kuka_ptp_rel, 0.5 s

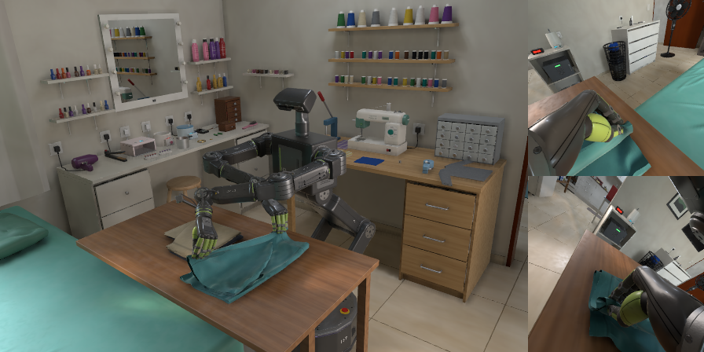R joints 85 11 -101 115 -126 33 -147, 297 173 842, 2 26 -97, 5 97 26, 2, tips 14 30 124, 21 46 124, 2 48 126, -13 47 122, -27 49 109. L joints 88 9 -95 48 41 -90 134, 715 192 897, 48 5 -87, -10 -99 -12, 0, tips 12 -38 126, 19 -51 126, 4 -51 125, -13 -47 122, -28 -49 110. Torso joints 328. Base. Camera 1270 1388 1644, -56 -76 -34, -79 60 -5

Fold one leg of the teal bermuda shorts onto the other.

R: PTP_REL {A1 2.42, A2 -4.33, A3 3.05, A4 -1.43, A5 1.91, A6 2.93, A7 2.55}
R: GRIP(0.0)
L: PTP_REL {A1 5.54, A2 8.94, A3 0.07, A4 9.38, A5 3.39, A6 -2.72, A7 -3.27}
